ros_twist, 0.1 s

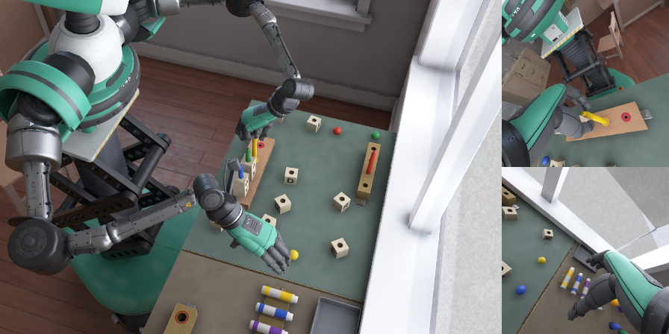R 563 -268 176, 0 -1 -100, 100 0 0, 96, tips 15 -12 123, 21 106 124, 4 106 125, -13 107 122, -28 104 102. L 434 101 126, 0 1 -100, 97 26 0, 22, tips 15 -28 125, 24 -65 126, 6 -65 126, -10 -41 66, -21 -39 59. Base. Camera 708 -805 1157, -19 60 -78, 95 31 1

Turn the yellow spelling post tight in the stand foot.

right_twist: {linear: {x: 0.000, y: 0.000, z: 0.000}, angular: {x: 0.00, y: 0.00, z: 0.00}}
right_gripper: {position: 0.096}
right_thumb: {thumb_x: 0.000, thumb_y: 0.000, thumb_z: 0.000}
right_index: {index_x: 0.000, index_y: 0.000, index_z: 0.000}
right_middle: {middle_x: 0.000, middle_y: 0.000, middle_z: 0.000}
right_ring: {ring_x: 0.000, ring_y: 0.000, ring_z: 0.000}
right_little: {little_x: 0.000, little_y: 0.000, little_z: 0.000}
left_twist: {linear: {x: 0.000, y: 0.000, z: 0.000}, angular: {x: 0.00, y: 0.00, z: 1.92}}
left_gripper: {position: 0.022}
left_thumb: {thumb_x: 0.000, thumb_y: 0.000, thumb_z: 0.000}
left_index: {index_x: 0.000, index_y: 0.000, index_z: 0.000}
left_middle: {middle_x: 0.000, middle_y: 0.000, middle_z: 0.000}
left_ring: {ring_x: 0.000, ring_y: 0.000, ring_z: 0.000}
left_little: {little_x: 0.000, little_y: 0.000, little_z: 0.000}
cmd_vel: {linear: {x: 0.000, y: 0.000}, angular: {z: 0.00}}
